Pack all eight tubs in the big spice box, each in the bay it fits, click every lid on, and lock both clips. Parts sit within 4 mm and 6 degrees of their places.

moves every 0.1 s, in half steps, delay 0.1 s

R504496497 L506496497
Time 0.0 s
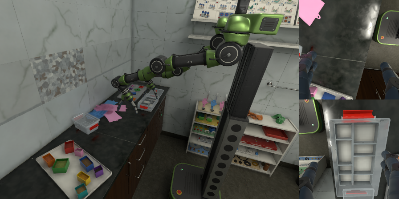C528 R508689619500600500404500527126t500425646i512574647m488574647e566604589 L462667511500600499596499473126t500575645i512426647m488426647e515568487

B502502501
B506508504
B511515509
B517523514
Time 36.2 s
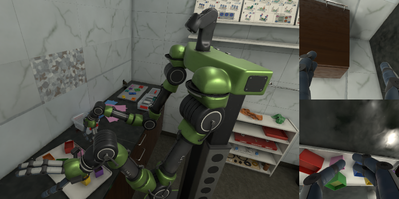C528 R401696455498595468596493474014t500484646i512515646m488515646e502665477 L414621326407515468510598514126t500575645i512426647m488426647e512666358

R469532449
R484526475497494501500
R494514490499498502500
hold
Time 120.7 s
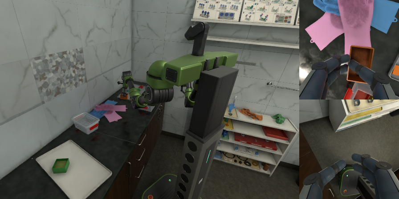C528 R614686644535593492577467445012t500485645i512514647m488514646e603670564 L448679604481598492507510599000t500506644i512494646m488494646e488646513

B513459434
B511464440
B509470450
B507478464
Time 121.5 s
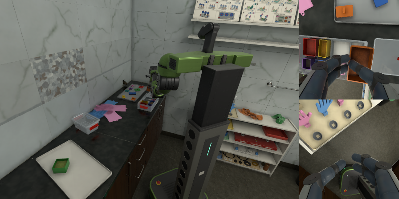C528 R677687646530594483559467426012t500485645i512514647m488514646e644671571 L507679652479598497533510594000t500506644i512494646m488494646e519646553

hold
hold
hold
hold
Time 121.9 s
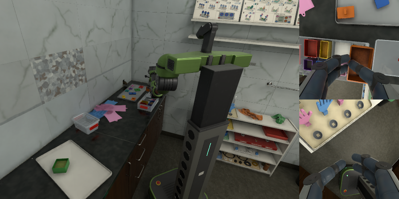C528 R676687645531594483559467427012t500485645i512514647m488514646e644671571 L506679651479598497533510594000t500506644i512494646m488494646e519646553

hold
hold
L495500497
L495506502
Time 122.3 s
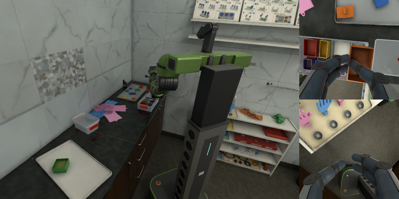C528 R676687645531594483559467427012t500485645i512514647m488514646e644671571 L506679651479598497533510594000t500506644i512494646m488494646e519646553

L494528503
R501498498 L495552502
L496558498501498498500
L497548496
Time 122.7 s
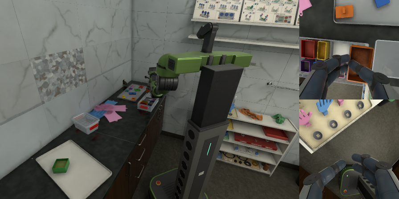C528 R676687646531594483559467427012t500485645i512514647m488514646e644671571 L505683652479598497533510594000t500506644i512494646m488494646e519646553

L500526496
L500510496t500477486
hold
hold
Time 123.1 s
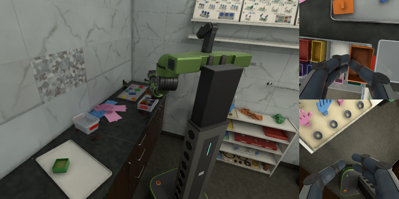C528 R676687646531594483559467427012t500485645i512514647m488514646e644671571 L505690652480598497532510594000t500506644i512494646m488494646e519648552

L499498497
hold
L499502497
L499510497
L501526498497500501500
L501546498
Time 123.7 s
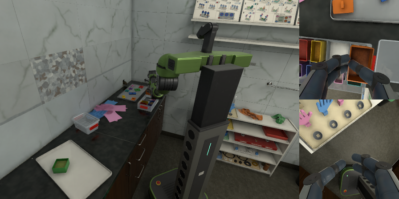C528 R676687646531594483559467427012t500485645i512514647m488514646e644671571 L505691652480598497532509594000t500507644i512494646m488494646e519648552

L501558498
L499566497
L499560497
L500548496
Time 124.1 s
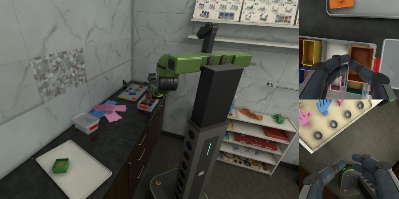C528 R676687646531594483559467427012t500485645i512514647m488514646e644671571 L505698652479598495532511594000t500507644i512494646m488494646e519648552

L500534496
L500524496
L499514497t500488494i500512494m500512494
Lt500499500i500501500m500501500
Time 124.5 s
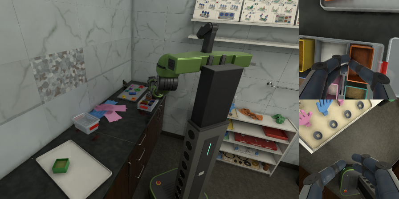C528 R676687646531594483559467427012t500485645i512514647m488514646e644671571 L506707652479598496532511594000t500507644i512494646m488494646e519648551

L499500497500500500500t500501500i500499500m500498500
Lt500502500i500497500m500497500
L497500496t500503499i500497499m500497499
Lt500506500i500494500m500494500
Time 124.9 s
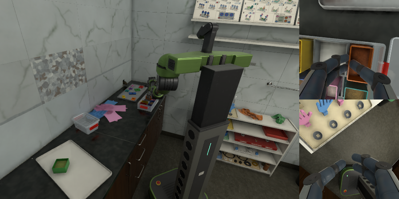C528 R676687645531594483559467427012t500485645i512514647m488514646e644671571 L506708652479598496532511594000t500508644i512492647m488492646e519648552

Lt500508501
Lt500509502
Lt500508502
Lt500507502
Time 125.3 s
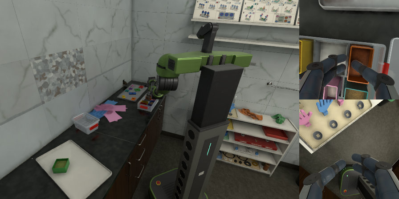C528 R676687645531594483559467427012t500485645i512514647m488514646e644671571 L505708652479598496532511594010t500514644i512487647m488486646e519648552

Lt500507502
hold
Lt500506502
hold
L499500497t500505503
L499492497
L498478495t500504502
